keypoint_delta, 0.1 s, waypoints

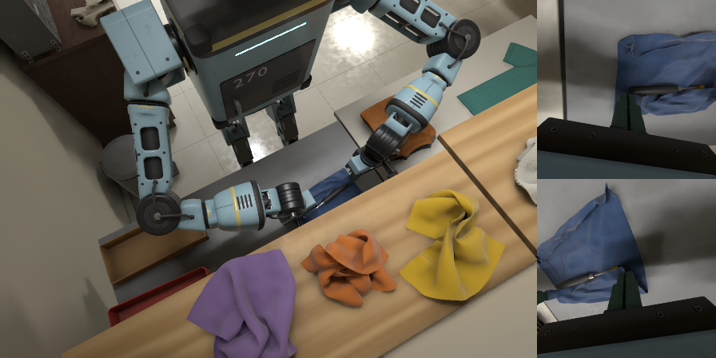R 42 993 282, 18 98 10, -87 20 -46, 2. L 217 994 399, -21 97 -10, -86 -24 -45, 2. Base. Camera 1045, -5 93 37, 100 6 0

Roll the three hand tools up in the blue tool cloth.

R495498497506498502498500498 L505496503495499496503502500 B500500500
